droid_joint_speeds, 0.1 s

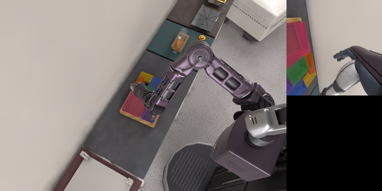R joints 121 0 -136 107 64 -79 78, 525 -56 178, 18 -71 -68, 97 26 -1, 81, tips 13 -11 103, 20 87 105, 5 90 105, -8 34 55, -18 33 50. Torso joints 602. Base. Camera 241 365 1143, 25 -37 -90, -83 -56 0

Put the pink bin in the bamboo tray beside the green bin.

[0.11, 0.02, -0.02, 0.21, -0.06, -0.04, 0.18, 0.00, 0.000, 0.000, 0.000, 0.000, 0.000, 0.000, 0.000, 0.000, 0.000, 0.000, 0.000, 0.000, 0.000, 0.000, 0.000, -0.001, 0.000, 0.000, 0.00]
